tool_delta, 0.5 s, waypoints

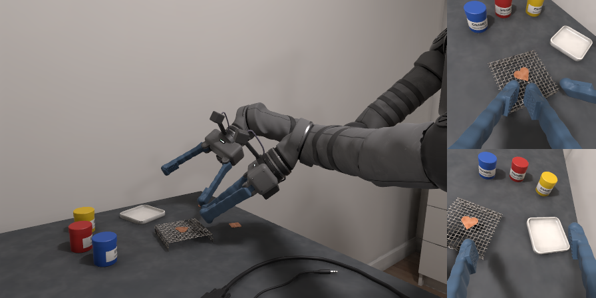R -92 243 814, -69 59 -42, -69 -37 62, 124. L -27 270 703, -78 63 7, 8 -1 100, 8. Camera 332, 0 19 98, 100 -1 0

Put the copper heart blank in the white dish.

R497501532500500500500 L521500539503499499501
